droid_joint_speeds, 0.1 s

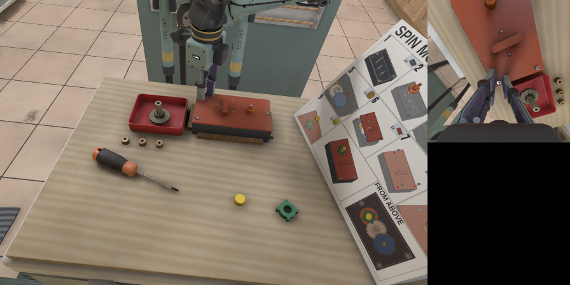R joints -88 111 62 132 56 95 59, 518 68 80, 0 0 -100, 94 -34 0, 14. Torso joints 564. Base. Camera 1032 135 516, -63 -3 -78, -14 99 7

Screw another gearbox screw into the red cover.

[-0.06, 0.01, -0.03, 0.04, -0.02, -0.03, -2.24, 0.89, 0.000, 0.000, 0.000, 0.00]
